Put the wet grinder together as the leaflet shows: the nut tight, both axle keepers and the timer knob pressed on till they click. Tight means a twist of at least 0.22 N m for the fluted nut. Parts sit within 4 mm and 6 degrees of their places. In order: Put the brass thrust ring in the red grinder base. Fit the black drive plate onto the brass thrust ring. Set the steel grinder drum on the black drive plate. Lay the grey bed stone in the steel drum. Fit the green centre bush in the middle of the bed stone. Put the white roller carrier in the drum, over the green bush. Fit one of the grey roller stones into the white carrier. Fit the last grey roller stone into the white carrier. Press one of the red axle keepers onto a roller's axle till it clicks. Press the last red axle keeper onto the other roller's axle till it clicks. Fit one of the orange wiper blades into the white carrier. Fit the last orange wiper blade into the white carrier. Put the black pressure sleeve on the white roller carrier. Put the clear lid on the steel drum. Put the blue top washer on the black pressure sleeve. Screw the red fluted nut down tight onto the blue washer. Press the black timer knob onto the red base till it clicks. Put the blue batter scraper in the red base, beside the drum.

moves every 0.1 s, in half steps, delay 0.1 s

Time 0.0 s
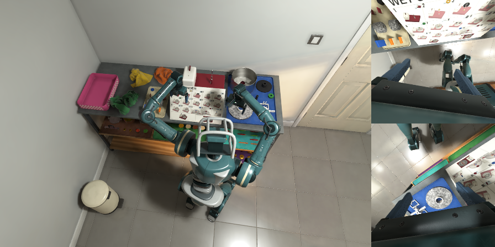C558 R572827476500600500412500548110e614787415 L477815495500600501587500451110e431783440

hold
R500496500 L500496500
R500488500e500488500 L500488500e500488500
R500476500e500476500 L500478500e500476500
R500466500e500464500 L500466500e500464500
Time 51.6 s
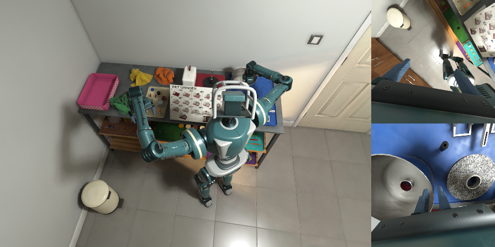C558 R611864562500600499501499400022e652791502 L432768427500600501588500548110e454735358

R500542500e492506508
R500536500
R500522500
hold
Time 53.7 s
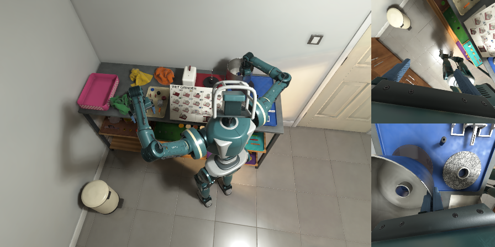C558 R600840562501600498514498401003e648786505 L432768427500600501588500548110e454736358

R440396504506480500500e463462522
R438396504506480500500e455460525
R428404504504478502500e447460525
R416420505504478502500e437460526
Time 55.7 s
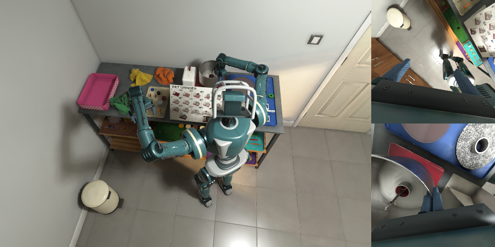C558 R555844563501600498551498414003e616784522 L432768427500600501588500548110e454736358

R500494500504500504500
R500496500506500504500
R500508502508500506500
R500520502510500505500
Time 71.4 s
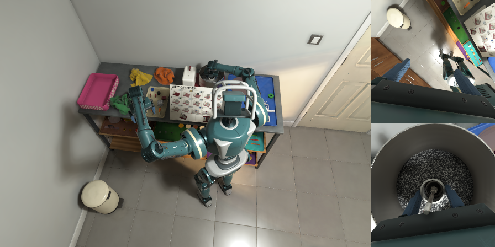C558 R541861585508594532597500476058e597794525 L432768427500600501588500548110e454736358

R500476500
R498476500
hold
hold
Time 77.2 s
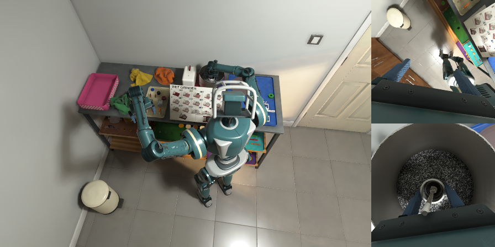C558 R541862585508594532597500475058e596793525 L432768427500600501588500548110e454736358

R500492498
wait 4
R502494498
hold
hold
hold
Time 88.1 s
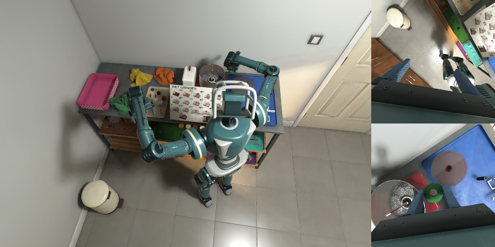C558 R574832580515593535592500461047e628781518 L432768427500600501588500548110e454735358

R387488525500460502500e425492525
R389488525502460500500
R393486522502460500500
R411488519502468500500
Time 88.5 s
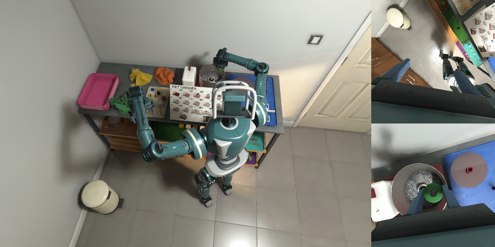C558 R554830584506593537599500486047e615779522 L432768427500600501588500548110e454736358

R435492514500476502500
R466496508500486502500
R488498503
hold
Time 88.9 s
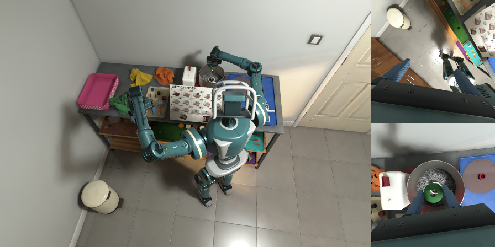C558 R542828586499593538600500501047e605780523 L432768427500600501588500548110e454736358

hold
R500526498
R500552496
R500576496
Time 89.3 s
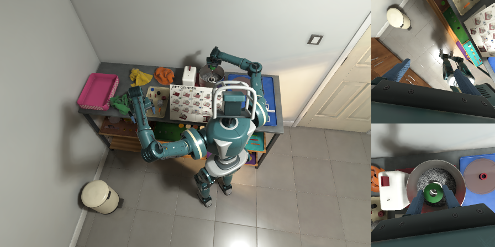C558 R542832586499593538600500501047e605780524 L432768426500600501588500548110e454736358

R500584498
R500584500
R500578498
R500558498
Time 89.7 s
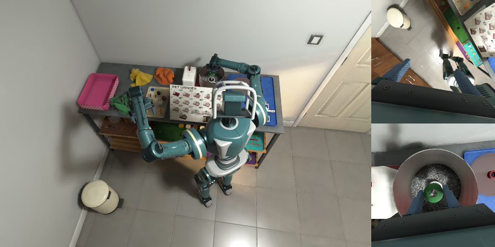C558 R542851586499593538600500501047e604789524 L432768427500600501588500548110e454736358

R500538500
R500532500
R500534500
R502532500
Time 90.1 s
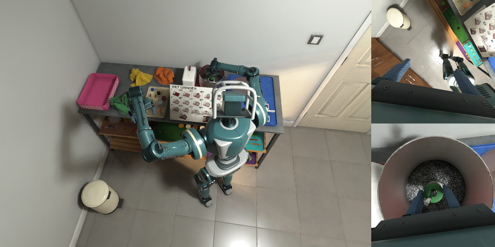C558 R542858586499593538600500501047e604793524 L432768426500600501588500548110e454736358

R500528500
R500526500e494506500
R500524500
R502514498
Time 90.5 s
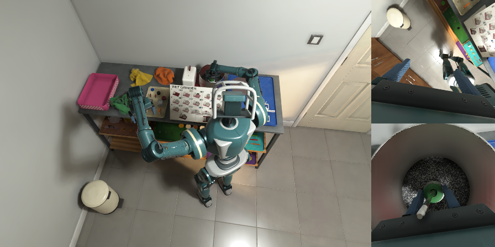C558 R542864586499592538600501501047e603795524 L432768427500600501588500548110e454736358

R502506498
hold
hold
R502504498500500498510
R502504498500500498509
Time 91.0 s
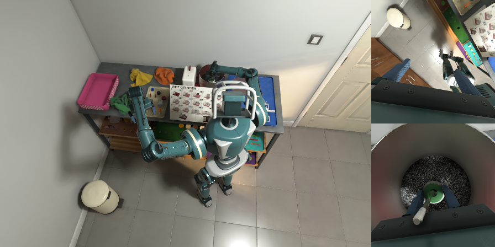C558 R542864586499592538600500501051e602795524 L432768426500600501588500548110e454736358

hold
R500504500498500500500
R500490500
R500466500
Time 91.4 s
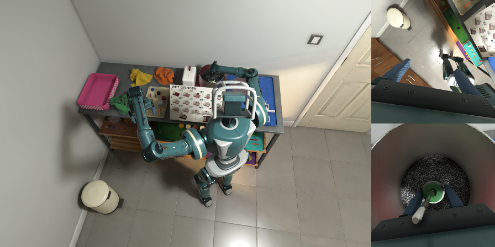C558 R542864586499593538600500501056e603795524 L432768426500600501588500548110e454736358

R498432502
R498408500500502500500
R502394500500504500483
R508388498
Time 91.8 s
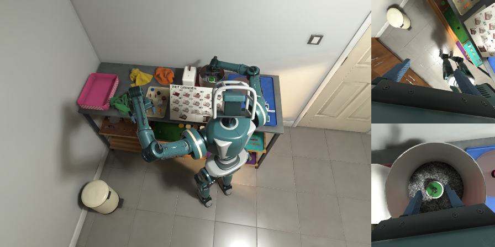C558 R542850586500593538600500500056e604790524 L432768426500600501588500548110e454736358

R525404484498504500500
R552438463
R577476449498504500500e589484481
R587510443498504500500e597496474
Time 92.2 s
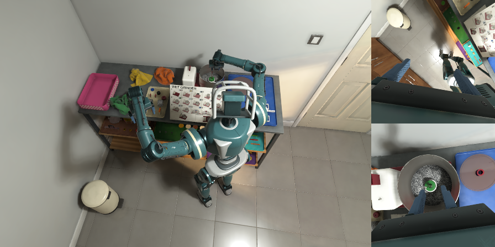C558 R549833581500593537600500498039e611782523 L432768427500600501588500548110e454736358

R589534441
R588544439498502500500
R590546438498504498500
R588544439
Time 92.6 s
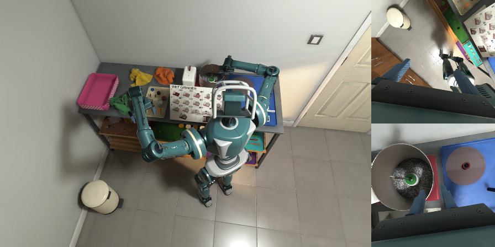C558 R570840567501593537600500495039e636784514 L432768427500600501588500548110e454735358

R588544439498502500500
R589542441498502500500
R587540441498504500500
R587540441
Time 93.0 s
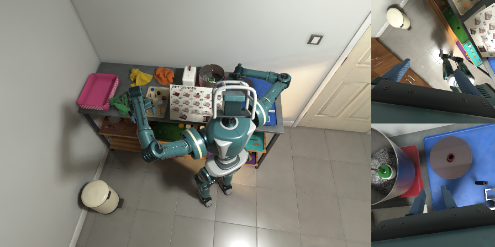C558 R586848556502593537600500494039e650788505 L432768426500600501588500548110e454735358

R587542441498502500500
R587542441498502500500
R587542441498504500500
R587540441e546514399
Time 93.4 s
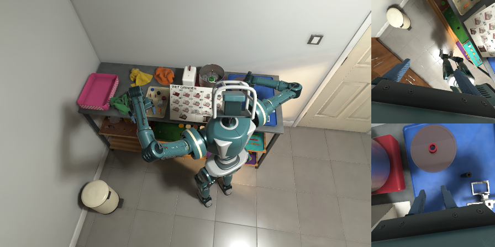C558 R604856544503593536600500492039e664792487 L432768427500600501588500548110e454735358

R587540441498502500500e542512395
R587540441498504500500e536508392
R587540441e524500396
R587542441e518494395
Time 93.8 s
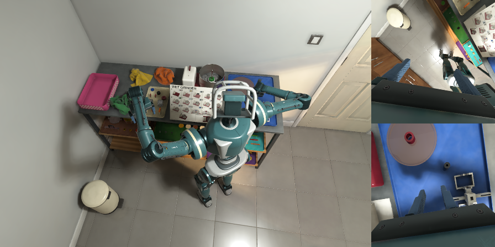C558 R622865532504594535599500489039e673794466 L432768426500600501588500548110e454736358

R589542441500504500500e510490397
R587540443e502488406
R577536449e497486424
R560528460498502500500e497488446
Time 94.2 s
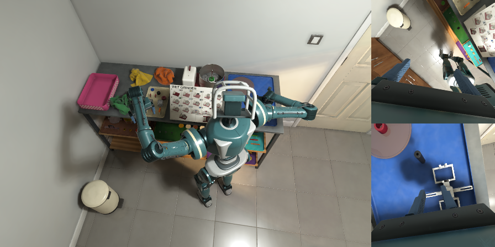C558 R642874518504594535599500488039e675791441 L432768426500600501588500548110e454736358

R540518474
hold
R504502498
hold
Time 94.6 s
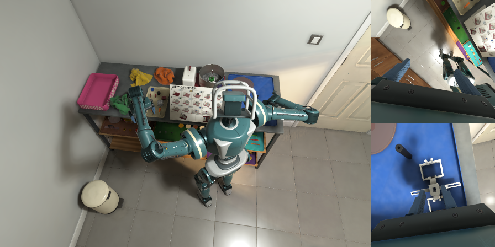C558 R647877515504594534599500487039e674790437 L432768426500600501588500548110e454736358

R500500500
R502506502
R504518506
R504528506500502500500
R502530504
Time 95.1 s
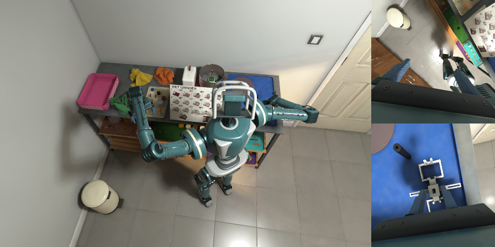C558 R648879516505594534599500487039e675790438 L432768426500600501588500548110e454736358

R500524500
hold
R500502500
hold
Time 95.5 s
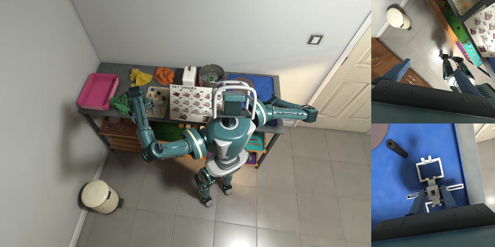C558 R648883516505594534599500486039e675792440 L432768427500600501588500548110e454736358

R500500500500500500461
hold
hold
hold
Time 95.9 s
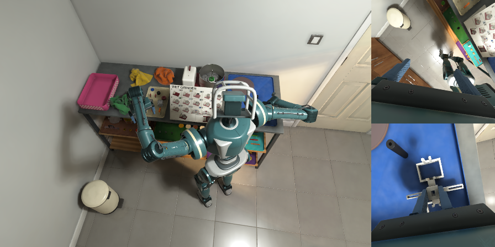C558 R648883516505594534599500486027e675792440 L432768427500600501588500548110e454736358

hold
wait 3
R500476500500498500500
R498448502500494500500
R492420504500484500500e496470470 Le500500500
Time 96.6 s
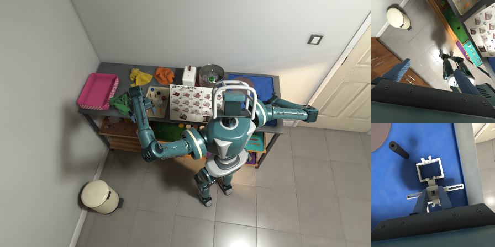C558 R648878516504594534599500488027e675790439 L432768427500600501588500548110e454736358

R483406511500474500500e496466472
R458414529500466500500e500478506
R431428546500464500500e505492546
R413440559500464500500e506506574
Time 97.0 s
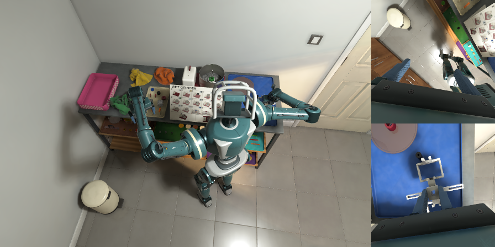C558 R642862520498594534600500507027e674785436 L432768426500600501588500548110e454736358

R411444559500466500500e501512586
R409444560500464500500e498514592
R411444559502464500500e492514593
R411444559502466500500
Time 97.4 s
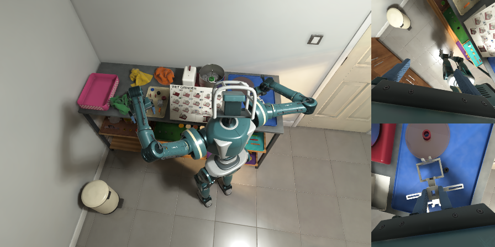C558 R623850532490594532595500532027e675787453 L432768427500600501588500548110e454736358

R411446557500466500500
R409444560500466502500
R411446559500466502500
R413446557500466500500
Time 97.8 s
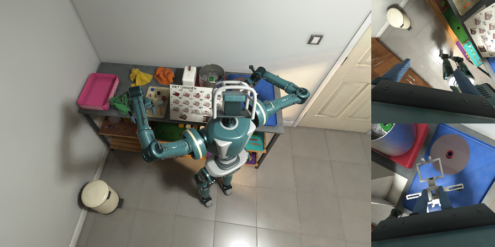C558 R602837546481594528583500557027e668790479 L432768427500600501588500548110e454736358

R411444557502464500500
R411444557502466500500
R413446557500466500500e429492586
R411446557500466500500e423486581
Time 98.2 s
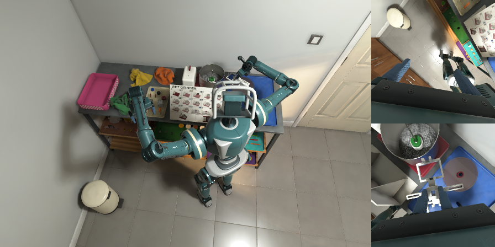C558 R584826557475594522566500575027e655790499 L432768427499600501588500548110e454735358

R409450560502466500500e414482577
R409462560502464500500
R409474560502462502500
R411494559502462502500
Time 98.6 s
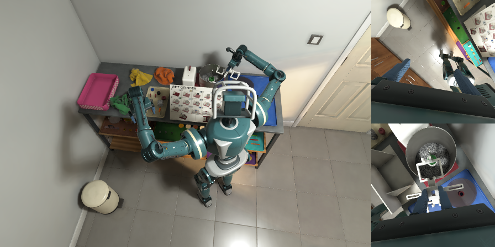C558 R567818568470594515546500589027e641787511 L432768426500600501588500548110e454736358

R413506557502462500500
R417516555502464500500
R423520551502468500500
R437524544502482500500
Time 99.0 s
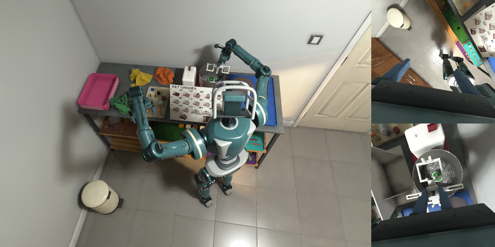C558 R549819580467594507521500598027e620786521 L432768427499600501588500548110e454736358

R452528535
R475540522
R492546508
R502532502500500500500
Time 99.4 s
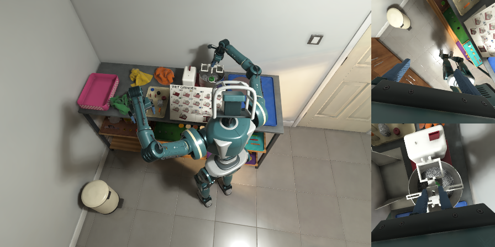C558 R541826585467594506516500599027e605787524 L432768427500600501588500548110e454736358

hold
hold
R500500498
hold
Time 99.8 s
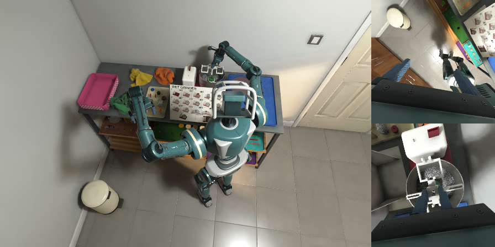C558 R541828585467594505515500599027e605789524 L432768426500600501588500548110e454736358

hold
R500508498
R500518494498502500500
R500524496
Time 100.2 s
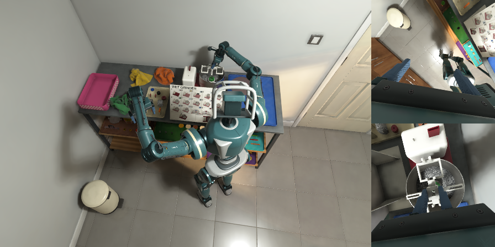C558 R541830585467594505516500599027e605790524 L432768427500600501588500548110e454736358

R500528498
R500542500
R502558500
R502564500
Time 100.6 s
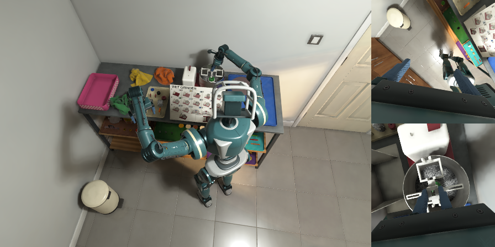C558 R541837585467594505516501599027e606793524 L432768426500600501588500548110e454736358

R502560500
R500546498
R500530498
R500514500
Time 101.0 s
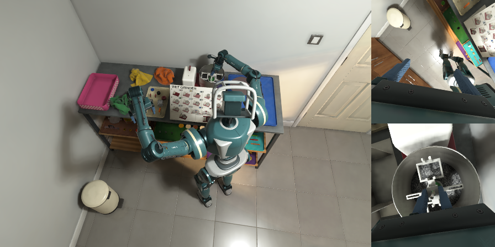C558 R541848585467594505516501599027e607798524 L432768427500600501588500548110e454736358

R500504500
hold
hold
R500510500500498500500
R500520502
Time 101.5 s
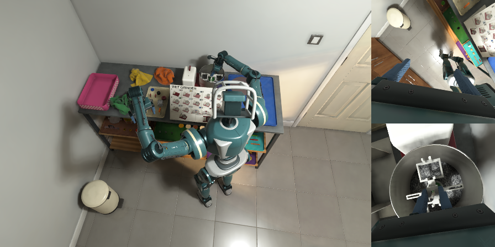C558 R541850585467594505516501599027e607799524 L432768427500600501588500548110e454736358

R500530502
R500532500
R500530500500498500500
R500526500500496500500
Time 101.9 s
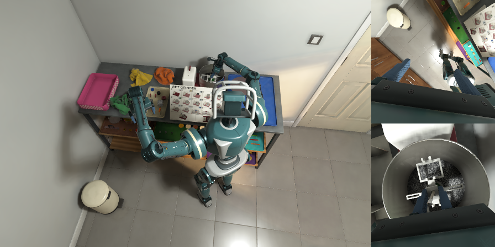C558 R541855585467594505516501599027e606801523 L432768427500600501588500548110e454736358

hold
R500508498
hold
hold
R500508500500500498510 L493518486500504500460
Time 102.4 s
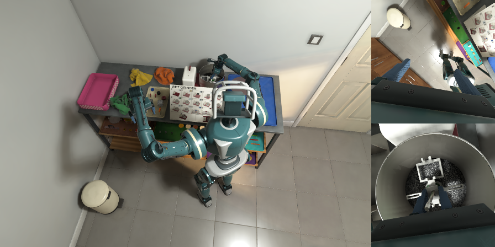C558 R541858585466594504514501599027e605803523 L432768426500600501588500548110e454736358

R500504500 L486540471500510500460
R502476498 L479562453500518500460
R510448493 L476574441500522500500e487560445
R539434484500508496500 L474582435500524500500e500556440
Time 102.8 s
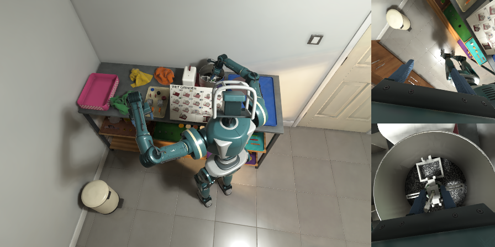C558 R541856585466594504514501599037e607801523 L429777420499600501592500540084e450746349

R572436472498514494500 L474584435498524500500e505560442
R588438465498516494500 L476582437498524500500e505564448
R590440461498516494497 L474584435498522500500e517556449
R594442460498516492500 L472584434500522500500e529542452
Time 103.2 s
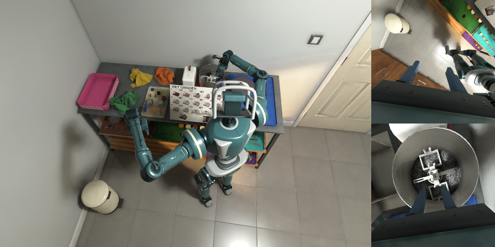C558 R555842579470595507523500597037e625795519 L424795407500600501597500523067e452759337

R596450458496518492500 L474582433498522500500e536530458
R602462456496518492500 L474582435498524500500e538522464
R604474456496518492500 L474584435498524500500
R607490453496518494500 L472584434500524500500
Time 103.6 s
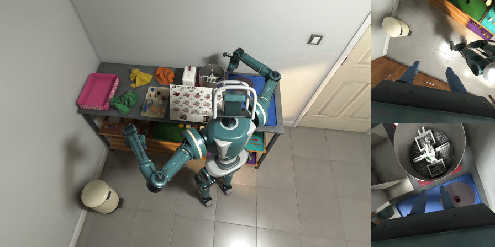C558 R573833571476597509534500594034e638792513 L419810395500600501600500509067e458763331

R605502454494518494500 L474582435500522502500
R605516454494516494500 L474582435498522502500
R604524456494516494500 L474582435498524500500
R605530454496518494500 L472584436498524500500
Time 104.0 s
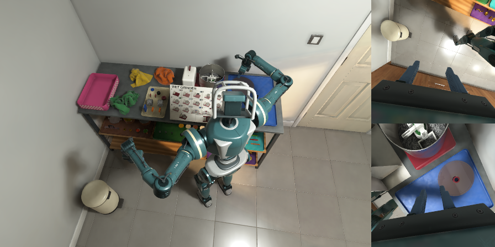C558 R598834560482598508547501588034e657791497 L412830380500600500600500490067e464768326

R603530454496516494500 L472582436500522500500
R605532454494516494500 L472584434500522502500
R604532456494516494500 L474584435500524502500
R602530456496516494500e536494430 L474582437498524500500
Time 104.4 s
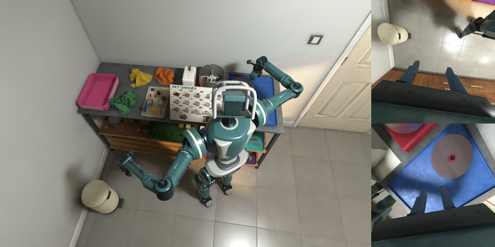C558 R617840552486599507556502583034e665790485 L407846368500600501597500476067e465770325

R601530454496516494500e530494430 L474578439498522500500
R603530454496518494500e526496430 L479564449498518500500
R603532454496518494500 L486546463500514502500
R604532456496516494500 L493524480
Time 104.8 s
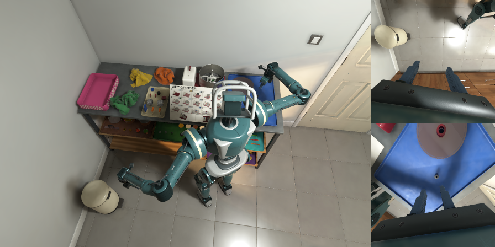C558 R641847541491599505567502574034e673788467 L402863355500600500592500460067e462775325

R604530456496516492500
R605530454496516492500
R603530454496516494500e505494458
R603532454496518494500e504498464 L500500500
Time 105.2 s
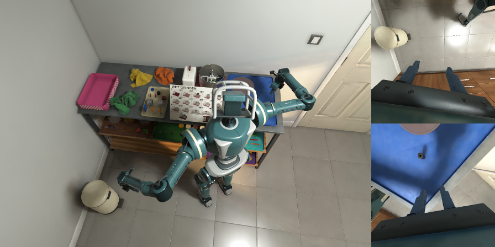C558 R660853533495600503574501567034e674786458 L401865354500600500591500458067e462776325

R598530456496516494500e502498470
R582524463496514494500e503502476
R560516472498510496500e501502486 Le496500500
R531508488
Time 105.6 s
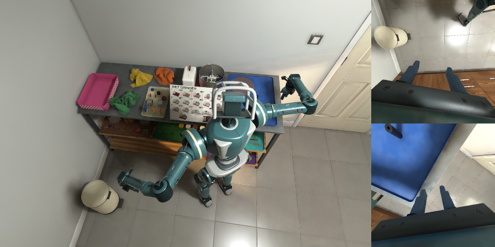C558 R680859524499600500582501558034e675786451 L401865353500600500591500458067e462776325

R512504495
hold
R500500500
B500500499
B500501493
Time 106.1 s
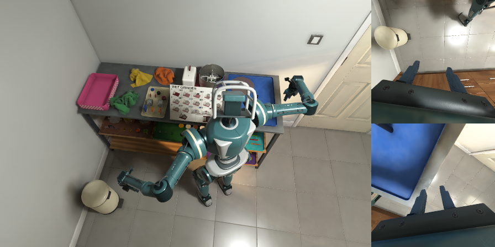C558 R684860523500600500583500556034e675786450 L401865354500600500591500458067e462776324

B501503482
B501504467
B502506454
B502507442
